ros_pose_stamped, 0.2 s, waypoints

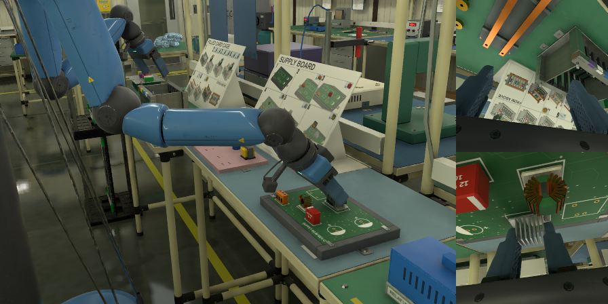R 555 -478 52, 64 -5 -77, 7 100 0, 31. L 430 364 214, 47 19 -86, -40 92 -1, 94. Camera -10 -1148 468, 40 85 -34, 90 -44 -4
right_pose: {position: {x: 0.5548, y: -0.4783, z: 0.0521}, orientation: {x: 0.032, y: 0.939, z: -0.013, w: 0.342}}
right_gripper: {position: 0.0309}
left_pose: {position: {x: 0.4299, y: 0.3636, z: 0.2138}, orientation: {x: -0.197, y: 0.945, z: 0.049, w: 0.258}}
left_gripper: {position: 0.0940}

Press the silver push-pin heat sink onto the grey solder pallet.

right_pose: {position: {x: 0.5545, y: -0.4782, z: 0.0434}, orientation: {x: 0.032, y: 0.939, z: -0.013, w: 0.342}}
right_gripper: {position: 0.0000}
left_pose: {position: {x: 0.4299, y: 0.3638, z: 0.2138}, orientation: {x: -0.197, y: 0.945, z: 0.049, w: 0.258}}
